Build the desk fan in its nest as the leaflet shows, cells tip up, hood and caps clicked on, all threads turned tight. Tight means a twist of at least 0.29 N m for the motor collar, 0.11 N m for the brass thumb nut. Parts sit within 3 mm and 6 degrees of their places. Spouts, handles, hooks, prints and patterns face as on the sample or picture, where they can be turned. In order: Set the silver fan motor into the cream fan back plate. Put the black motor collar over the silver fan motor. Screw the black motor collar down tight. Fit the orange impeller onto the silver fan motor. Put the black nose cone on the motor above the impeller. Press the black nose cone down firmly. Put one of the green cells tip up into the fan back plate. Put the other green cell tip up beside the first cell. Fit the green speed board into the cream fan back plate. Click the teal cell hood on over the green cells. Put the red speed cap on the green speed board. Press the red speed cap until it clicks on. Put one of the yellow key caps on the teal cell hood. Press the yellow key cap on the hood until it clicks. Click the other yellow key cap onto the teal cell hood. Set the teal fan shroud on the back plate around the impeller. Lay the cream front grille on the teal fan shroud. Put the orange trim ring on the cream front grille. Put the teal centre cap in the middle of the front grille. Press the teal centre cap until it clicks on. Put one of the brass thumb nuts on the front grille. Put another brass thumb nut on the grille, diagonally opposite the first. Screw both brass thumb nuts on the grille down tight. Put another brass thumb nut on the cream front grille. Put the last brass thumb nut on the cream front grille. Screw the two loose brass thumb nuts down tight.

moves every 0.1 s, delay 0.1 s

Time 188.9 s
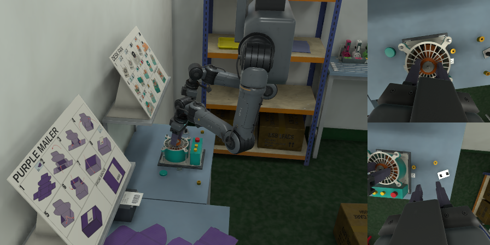C531 R500739686479598497487500599036e600703679 L487759643481598509544500590042e553706566

hold
hold
hold
L500496500
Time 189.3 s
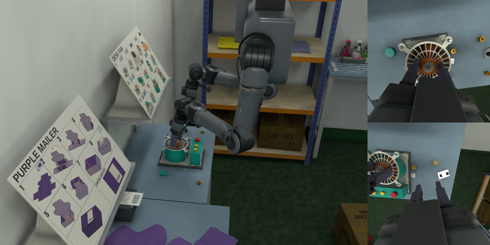C531 R500739686479598497487500599036e600703679 L487759643481598509544500590050e553706566

L500490500
L496486493500501500500
L490484480500503500500
L484491467500504500500
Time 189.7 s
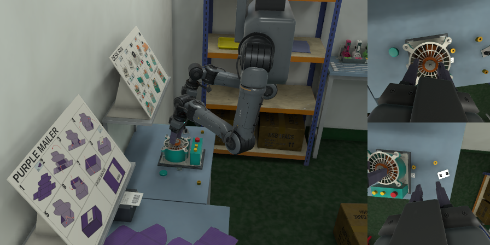C531 R500739686479598497487500599036e600703679 L485754639481598509546500589050e554706565

L480502457500505500500
L480514455500506500500
L482525457500506500500
L484533464500506500500
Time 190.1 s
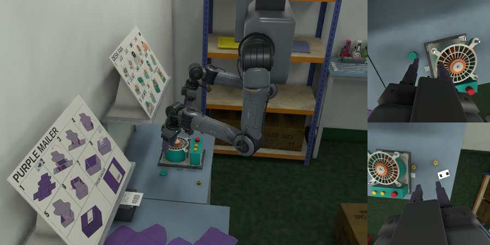C531 R500739686479598497487500599036e600703679 L477759619483598511553500585050e564706565

L487538472500504500500
L491536482500502501500
L495528491499501501500
L498518496
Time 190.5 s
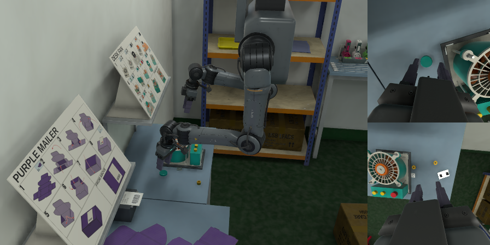C531 R500739686479598497487500599036e600703679 L473774611483598512557500582050e564706567

L499511499500500500500
L500506500
hold
hold
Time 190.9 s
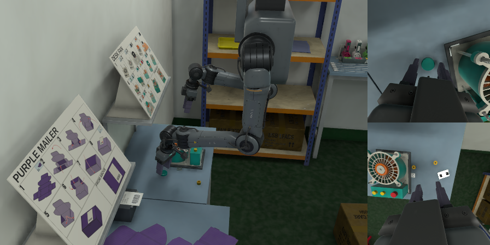C531 R500739686479598497487500599036e600703679 L473778611483598512557500582050e563706567

L500500500
hold
L500501500
L500503499
L500505499
L500507499
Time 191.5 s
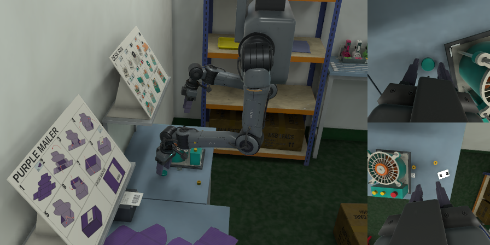C531 R500739686479598497487500599036e600703679 L473779610483598512557500582050e563706567

L499506500
L499504500
L500502501
hold
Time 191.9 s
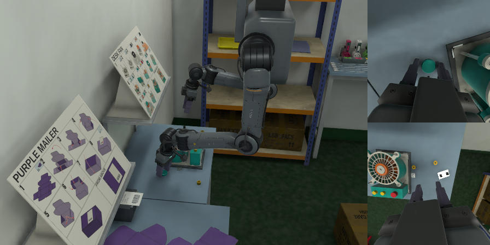C531 R500739686479598497487500599036e600703679 L473781610483598512557500582050e562706567

hold
hold
L500500499500500500493
hold
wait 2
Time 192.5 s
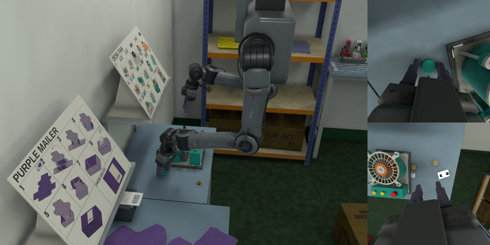C531 R500739686479598497487500599036e600703679 L473781610483598512557500582043e562706567

L500500500500500500493
hold
L500500500500500500493
hold
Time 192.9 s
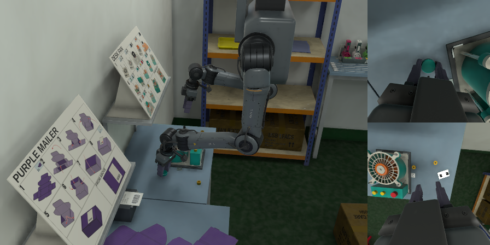C531 R500739686479598497487500599036e600703679 L473781610483598512557500582037e562706567

L500500500500500500493
L500500500500500500504
L500497500
L500491500
L501481502
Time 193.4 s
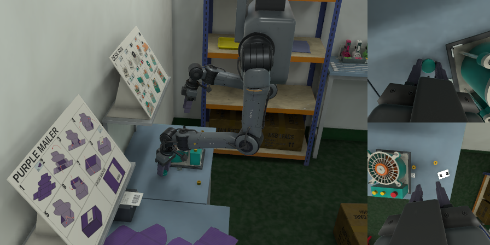C531 R500739686479598497487500599036e600703679 L473779610483598512557500582036e563706567

L503470506
L506462512
L509459520
L513461528
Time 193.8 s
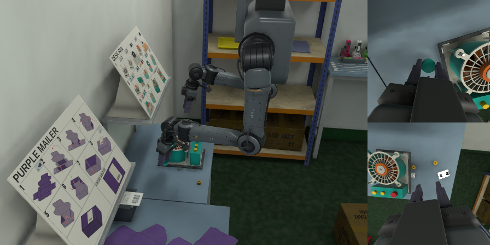C531 R500739686479598497487500599036e600703679 L475763616483598512557500582036e565706566

L515464533
L517467536
L517469538
L517478538
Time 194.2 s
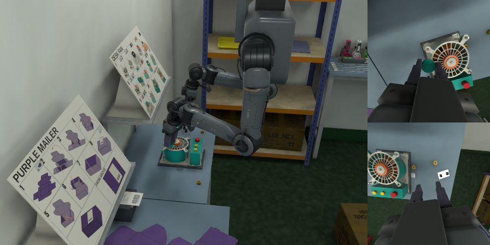C531 R500739686479598497487500599036e600703679 L482748631483598512557500582036e559706565

L517491536
L513505527
L507515514
L502517504
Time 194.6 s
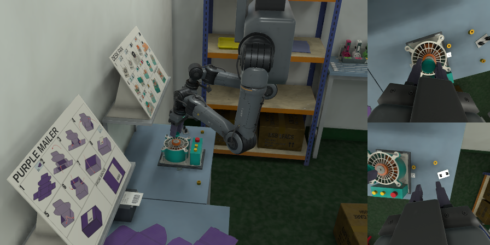C531 R500739686479598498487500599036e600703679 L488749643483598512557500582036e554706567

L500512501
L500508500
L500506500
L500504499
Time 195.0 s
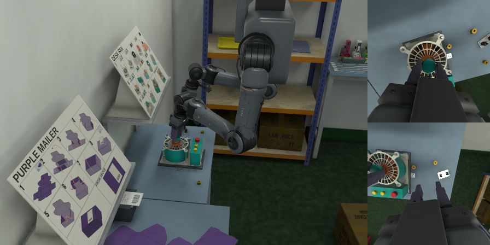C531 R500739686479598497487500599036e600703679 L488753643483598512557500582036e555706567

hold
hold
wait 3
L499501500
L498502500
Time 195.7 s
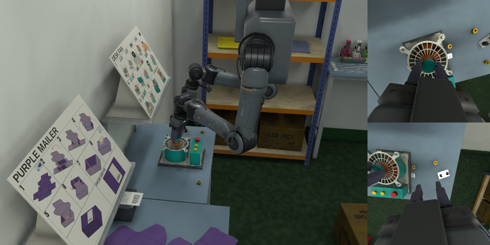C531 R500739686479598497487500599036e600703679 L488754643483598512557500582036e555706567

L499503500
L500505500
L500506500
L500506500
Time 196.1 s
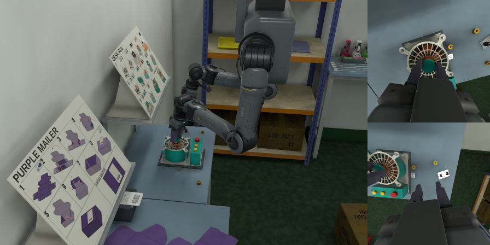C531 R500739686479598497487500599036e600703679 L487756643483598512557500582036e555706567

hold
hold
L501503500500500500510
L501503500500500500507
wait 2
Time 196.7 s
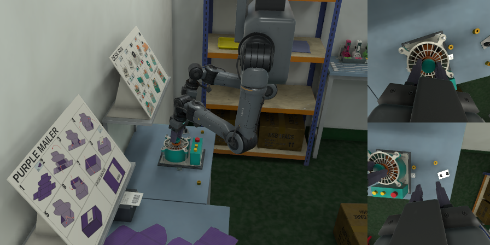C531 R500739686479598497487500599036e600703679 L487756643483598512557500582046e555706567

L500501500
hold
L500496500
L500489500
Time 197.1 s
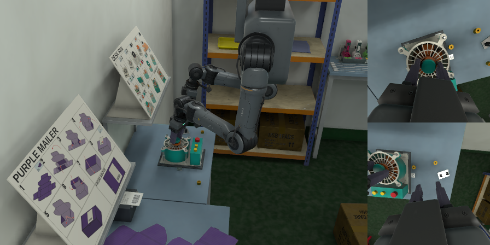C531 R500739686479598497487500599036e600703679 L487756643483598512557500582043e555706567

L501489501499500499500
L502495504497500497500
L505500507495500493500
L508501510494500490500
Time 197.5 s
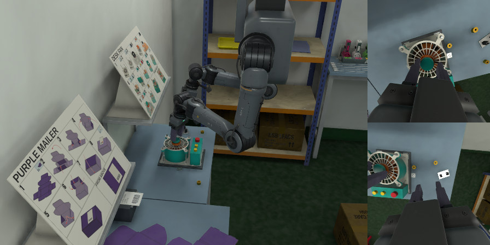C531 R500739686479598497487500599036e600703679 L489753644488599508557500582043e553706571

L509500511494500490500
L506500508494500493500
L503502504496500496500
L502506501
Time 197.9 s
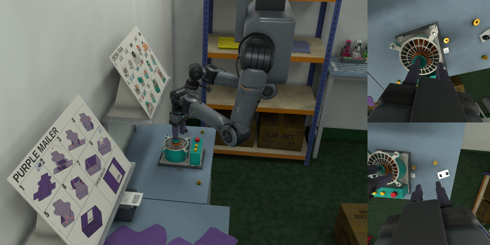C531 R500739686479598498487500599036e600703679 L491754648499600500557500582043e550704579

L501508500
L500510500
L500514500
L501518499
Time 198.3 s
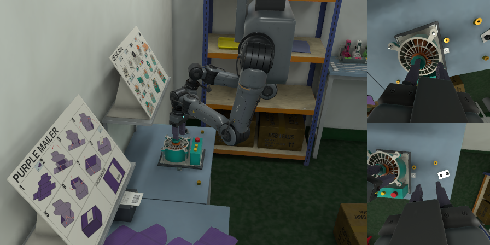C531 R500739686479598497487500599036e600703679 L491755648499600499557501582043e549704579

L501519499
hold
L501514500
L501507500
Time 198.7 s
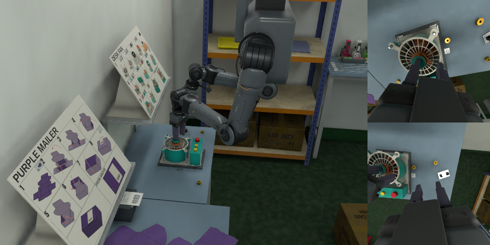C531 R500739686479598497487500599036e600703679 L492755648498600497556503583043e548704578

L501503500503501498500
hold
L500503500
hold
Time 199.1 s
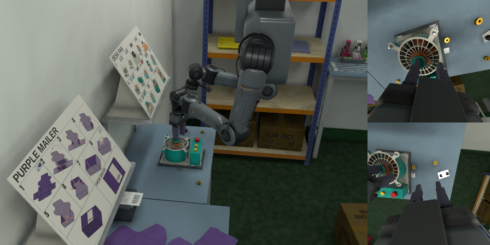C531 R500739686479598497487500599036e600703679 L492755648500600499557501582043e549704579

hold
R500500500500500500493 L500501500
L500498500
L500492500
R500500500500500500496 L501486498
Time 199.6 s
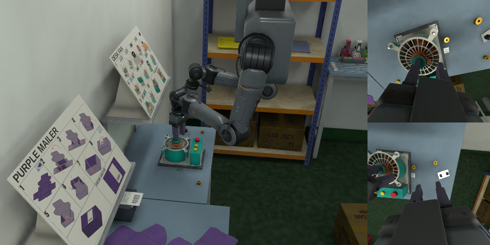C531 R500739686479598497487500599029e600703679 L492754648500600500557500582043e550704579

L505482487503500503500
R500501500 L510484473505500506500
R499505496500498499500 L515498461506500509500
R495509493500494499500 L516512456507500511500
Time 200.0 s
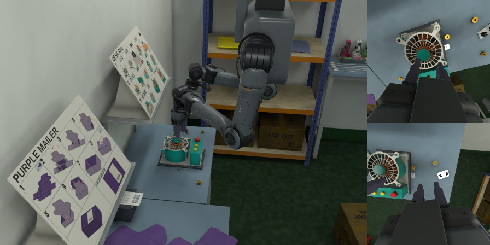C531 R500739686479598497487500599028e599703679 L495747640493600505557500582043e558706566

R491519489500490499500 L517518454507500511500
R489529486501486498500 L517518454508500511500
R488534486501484498500 L517518454508500511500
R488534486500484499500 L518519454507501511500
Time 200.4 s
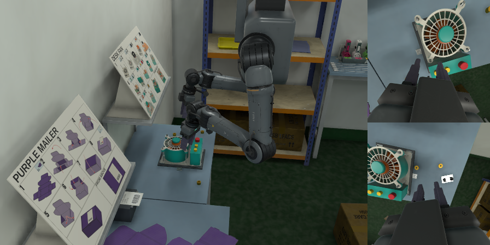C531 R496749681482598495469500595028e594705681 L502755620477596516557500582043e578700540

R489531486500483499500 L517519454507500511500
R491528487501483499500 L516520455508500511500e535467459
R492524490501483499500 L514525462507500509500
R494520492500483499500 L512529469505500507500
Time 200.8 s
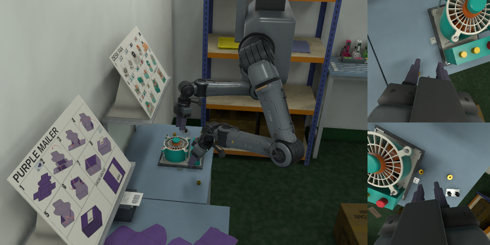C531 R491763675486599492446500584028e587706683 L510764600462589527557500582043e593687522

R494515493500483500500 L506526482503500505500
R496512493500482500500 L503521492502500503500
R497509496500482500500 L501514499
R498507496499483500500 L500509500
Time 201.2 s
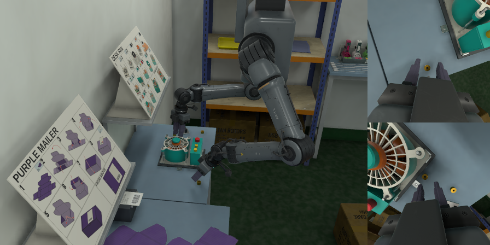C531 R489770671490599488423500564028e582706683 L513775593456584531557500582043e594685520

R498505496499483500500 L499505500
R498504496499483500500
R499504496499483500500 L500500501
R499503496498483500500
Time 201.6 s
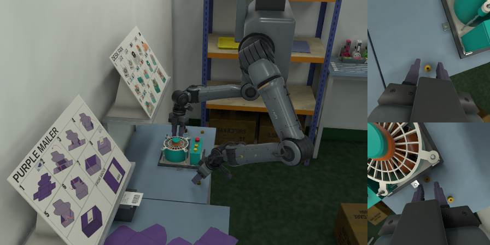C531 R488772670493599485410501544028e578706681 L513776593456585530557500582043e594686521

R500503497498483501500
R499505497498484501500
R499508498498487501500
R500509499499490501500
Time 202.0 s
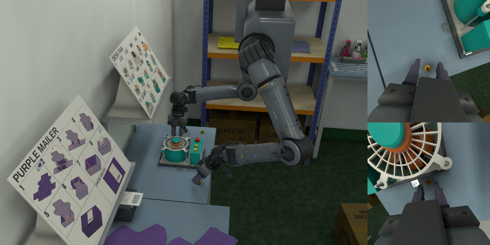C531 R488774668497598480402501520028e574706680 L513776593456585530557500582043e594686521

R501509500500495500500
R500507500
R500504500
hold
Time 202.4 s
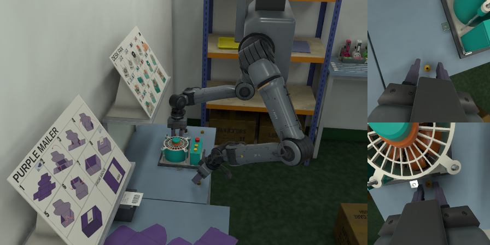C531 R488777668498598480401500514028e573706683 L513776593456585530557500582043e594686521

R500501500
hold
hold
R500502499
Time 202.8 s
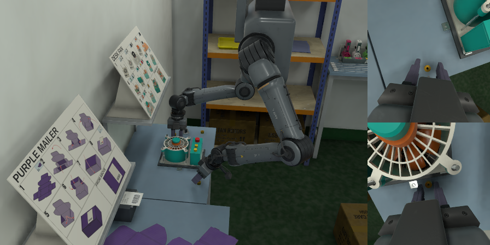C531 R488777668498598480401500514028e573706683 L513776593456585530557500582043e594686521

R500504498
R500506499
R500508499
R500507500
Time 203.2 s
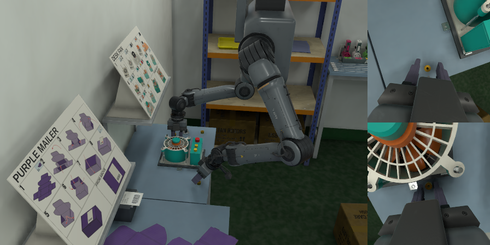C531 R488780668498598480401500514028e573706685 L513776593456585530557500582043e594686521

hold
R500501500
hold
hold
hold
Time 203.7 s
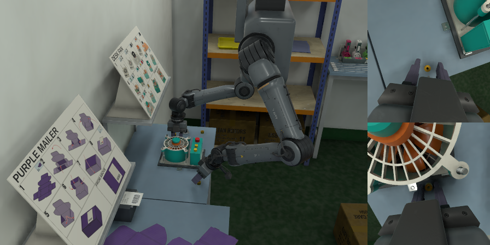C531 R488781668498598480401500514028e573706685 L513776593456585530557500582043e594686521

R500500500499500500493
hold
hold
R500500500500500500493
hold
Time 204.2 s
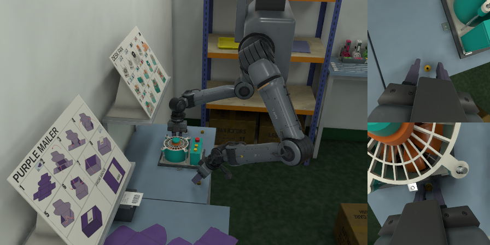C531 R488781668498598479401501514017e573706685 L513776593456585530557500582043e594686521

R500500500500500500493
hold
hold
R500497500
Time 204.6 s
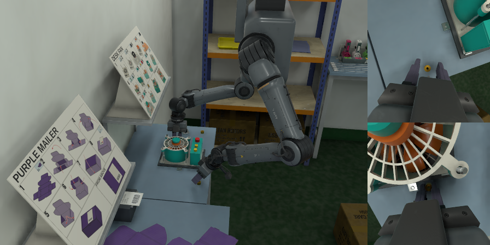C531 R488781668498598479401501514017e573706685 L513776593456585530557500582043e594686521

R500491500
R500485499500503502500
R501481498500510503500
R505475497501514504500
